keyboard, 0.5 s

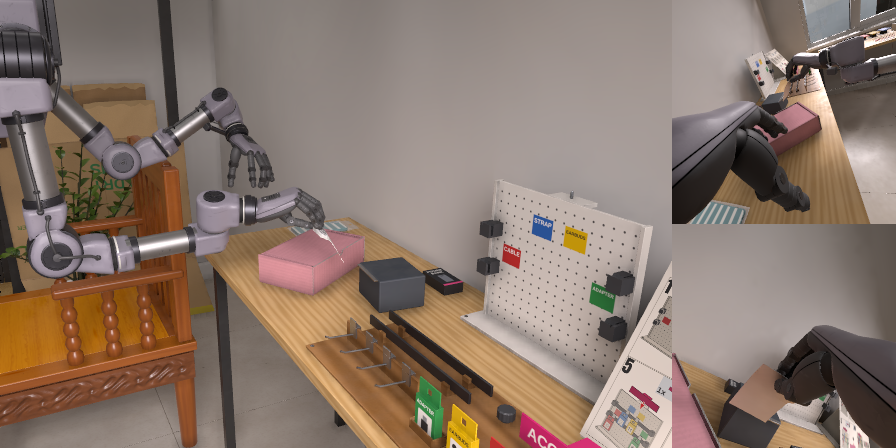R -42 410 1256, 75 64 14, 63 -76 11, 0, tips 15 41 123, 21 52 124, 5 53 125, -11 50 121, -29 50 110. L -245 398 1570, -6 94 -33, -77 16 62, 90, tips 15 6 124, 25 -96 127, 5 -100 125, -16 -100 122, -39 -98 105. Base. Camera 588, 0 31 95, 100 0 0

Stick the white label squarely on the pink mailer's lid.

B -1 6 -0.3
